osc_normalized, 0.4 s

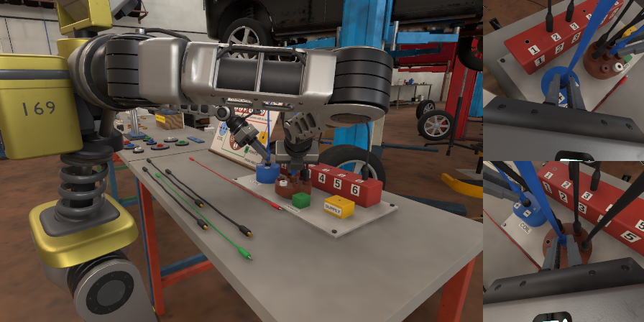R 514 -153 97, 54 47 -70, 66 -75 1, 14. L 558 4 101, 37 -61 -70, -85 -52 -1, 14. Base. Camera -126 -638 355, 64 72 -28, 75 -67 -1

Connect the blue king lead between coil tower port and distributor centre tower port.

[-0.004, -0.005, -0.141, 0.002, 0.004, 0.000, 1.00, -0.004, 0.008, -0.134, 0.000, 0.000, 0.000, 1.00, 0.000, 0.000, 0.000]
